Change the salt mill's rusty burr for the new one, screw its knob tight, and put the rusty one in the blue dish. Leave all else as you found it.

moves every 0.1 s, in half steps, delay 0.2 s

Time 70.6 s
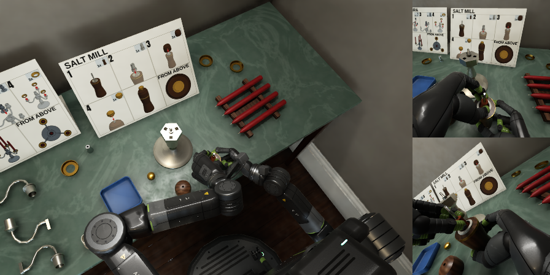C566 R516750336407534483482500598038t515520624i523572625m506573625r490543556l478542551e619763271 L515732335528582550587500451014t515467625i524441626m507435625r490460566l478461559e451695270

L500490500t501493498i499504498m500504499r500500497l501500497e498488501
L500476500i499505499r500500497
L499456498l500500498
L500440497r500500497l500500498
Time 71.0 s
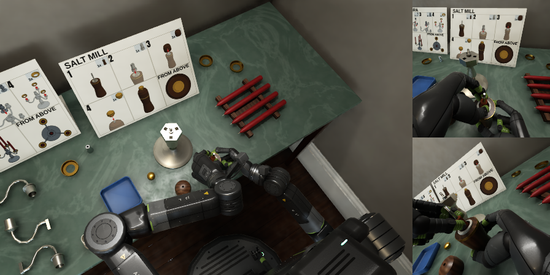C566 R516750336407534483482500598038t515520624i523572625m506573625r490543556l478542551e619763271 L515732335528582550587500451012t515466624i524442625m507436625r490460564l479461557e451695271

L499428498r500500497l500499498e498458504
L500424500l501499498e498454504
L490430497r500499498e492458496
L474440489500498500500l500499498
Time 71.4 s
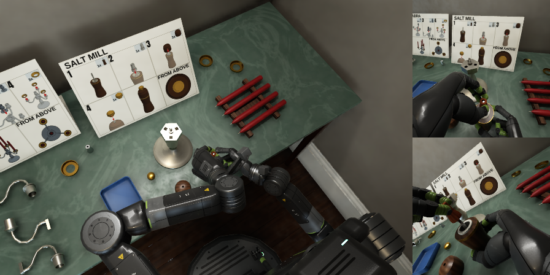C566 R516750336407534483482500598038t515520624i523572625m506573625r490543556l478542551e619763271 L515722335528582550587500451010t515465624i524442626m507439624r490460560l479460555e451689271

L447456479500494500500
L419470471500492500500
L398484463500492500500t502495499m500501500r500499499e434496414
L389494460499492498500e432500398
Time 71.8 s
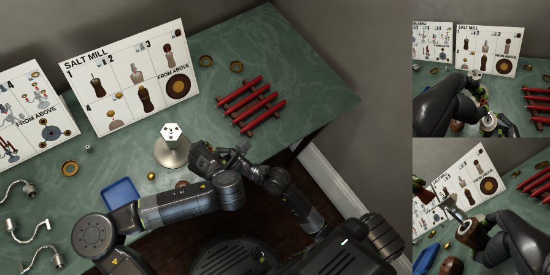C566 R516750337407534483482500598038t515520624i523572625m506573625r490543556l478542551e619763271 L510710334527582550588500452009t515465624i524443626m507439624r490459558l479459552e448682268

L389504460500492500500e442504394
L389512460498490501500e445512389
L392522461498490501500e454516387
L394526461500490500500i499505498r500499500e467518388
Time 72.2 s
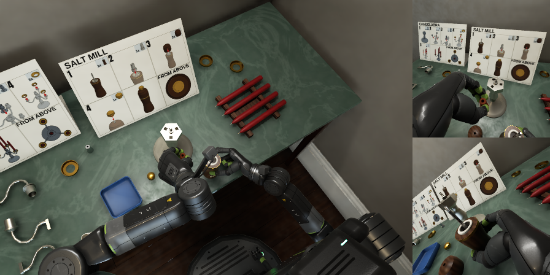C566 R516750337407534483482500598038t515520624i523572625m506573625r490543556l478542551e619763271 L489708327525582552590500457009t515465624i524443626m507439624r490458558l478459552e435682250

L393534462500490500500e474518387
L395538463500490500500e483516393
L399550465500490500500e490518398
L406554467501492502500e497516405
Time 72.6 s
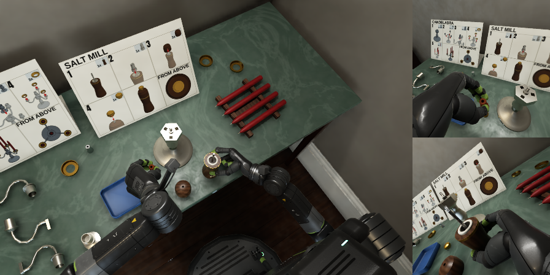C566 R516750336407534483482500598038t515520624i523572625m506574625r490543556l478542551e619762271 L467714319521582553593500463009t515465624i524443625m507439624r490458558l478459552e427685228

L415570469500492500500e503518420
L425580473500490500500e505518439
L443584480500490500500
L462578488501492502500
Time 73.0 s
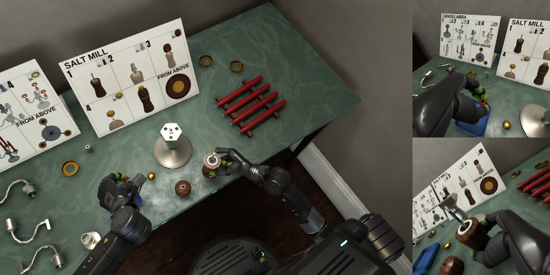C566 R516750336408534483482500598038t515520624i523572625m506574625r490543556l478542551e619763271 L450723313518582554595500468009t515465624i524443625m507439624r490457558l478459552e426689209

L478562494
L492542496500496500500
L499522498t503494499m499502499
L501514502
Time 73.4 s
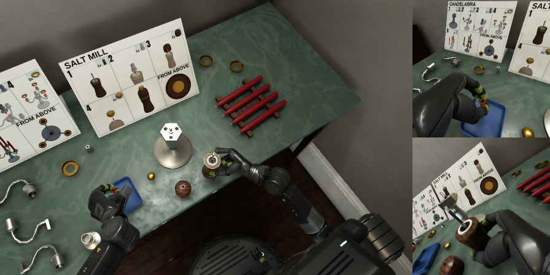C566 R516750336408534483482500598038t515520624i523572625m506574625r490543556l478542551e619763271 L439741309515582555596500473009t515465624i524443625m507439624r490457558l478459552e427693204

L501510502
hold
hold
hold
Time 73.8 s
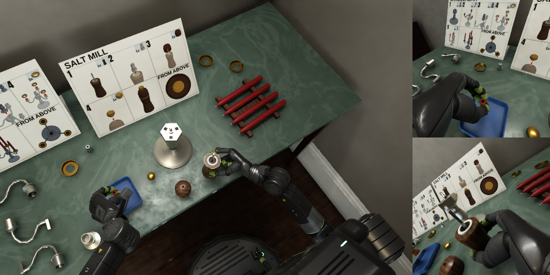C566 R516750336408534483482500598038t515520624i523572625m506574625r490543556l478542551e619763271 L438745309515582555597500474009t516465624i524443625m506440624r490457558l478459552e427695204

hold
Lt501494498m501500500
L502496503
hold
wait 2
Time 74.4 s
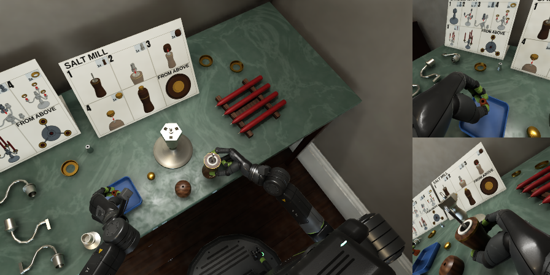C566 R516750336408534483482500598038t515520624i523572625m506574625r490543556l478542551e619763271 L438745309515582555597500475009t516465624i524443625m506440624r490457558l478459552e427695204

L503512500
L503530500
L503546500
L503548500
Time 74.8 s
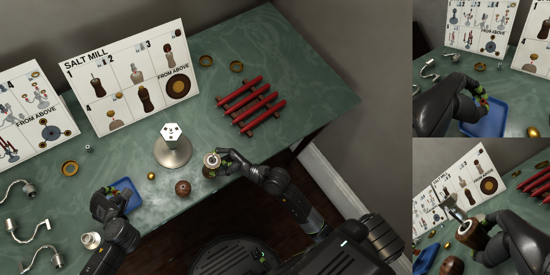C566 R516750336408534483482500598038t515520624i523572625m506574625r490543556l478542551e619763271 L438746309515582555597500474009t516465624i524443625m507440624r490457558l478459552e427695204

L503540500
L503528500
L503514500
hold
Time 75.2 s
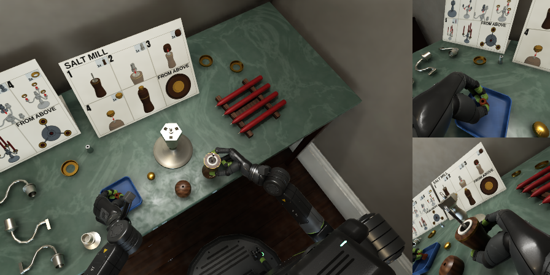C566 R516750336408534483482500598038t515520624i523572625m506574625r490543556l478542551e619763271 L439755309515582555597500474009t516465624i524443625m507440624r490457558l478459552e428699205

hold
Lt500496499i499504499
L501500502500498500500t500499500i500501500
Lt500501500i500499500m500499500
L502500499500498500500t500501500i500499500m500498500
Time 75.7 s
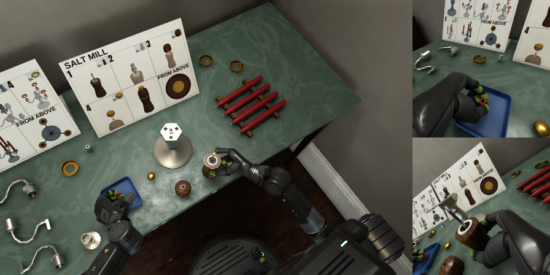C566 R516750336407534483482500598038t515520624i523572625m506574625r490543556l478542551e619763271 L439756309515582556597500474009t516465624i524443625m507440624r490457558l478459552e428699205

L501494494t500502500i500498500m500497500e499490498
L498484491t500503500i500498500m500497500
L497472485t500506500i500493500m500494501r500501501l500500501
L495464484498500501500t500507500i500492500m500494501r500500502
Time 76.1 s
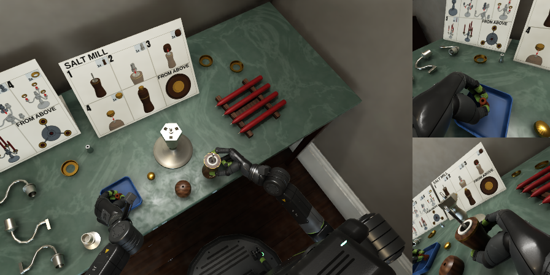C566 R516750336407534483482500598038t515520624i523572625m506574625r490543556l478542551e619763271 L439757309514582556597500476012t516466624i524441626m507438624r490457558l478459552e428699205

L487454492495502504500m500496501r500503504l500502505
L480446510489506506500m500499501r500503504
L462446540482510509500r500502504l500500503
L448450568477512509500l500500503
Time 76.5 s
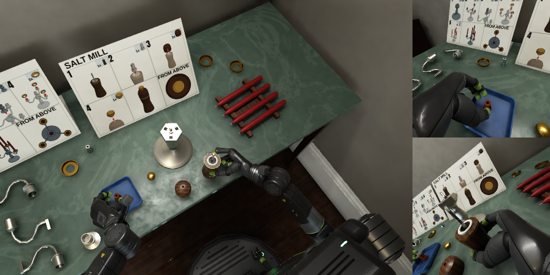C566 R516750336407534483482500598038t515520624i523572625m506574625r490543556l478542551e619763271 L437750306514583555597500475026t515473624i524433626m507432625r490458560l478460554e428695202

L439460590476514511500r500500502e494482589
L437470596474514512500r500500502e498482598
L436480599474514512500l501500501e506486610
L439488600474514512500r500499501e514486614
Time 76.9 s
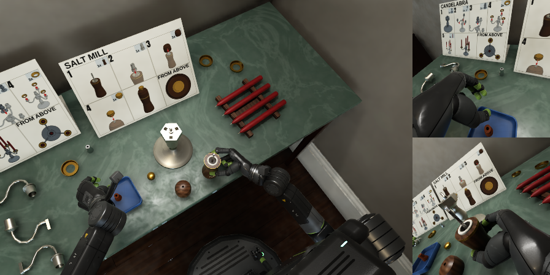C566 R516750336407534483482500598038t515520624i523572625m506574625r490543556l478542551e619763271 L428741317512590542595502468027t515474624i524432626m507432626r490461564l478461558e427692212

L442496603476514511500r500499501e525488621
L445506600476514511500e535492625
L452514590479512508500e543498615
L462522570482510509500
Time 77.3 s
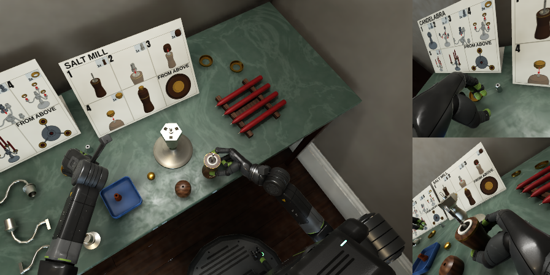C566 R516750336408534483482500598038t515520624i523572625m506574625r490543556l478542551e619763271 L415739336509597524591502458027t515474624i524432626m507432626r490460565l479461559e429689234

L476524545488506507500
L489522523492504506500
L498514507
hold
